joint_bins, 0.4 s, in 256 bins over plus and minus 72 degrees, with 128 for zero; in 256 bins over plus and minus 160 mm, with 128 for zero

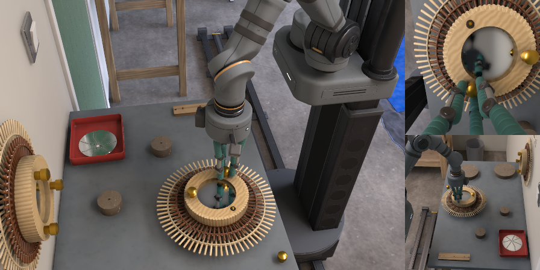R joints -80 48 31 113 -11 41 71, 378 335 102, 0 0 -100, 76 65 0, 20. Torso joints 780. Camera 544 1011 886, -12 -71 -69, -99 16 0

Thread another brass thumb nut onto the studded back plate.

118 141 131 122 127 132 211 23 128
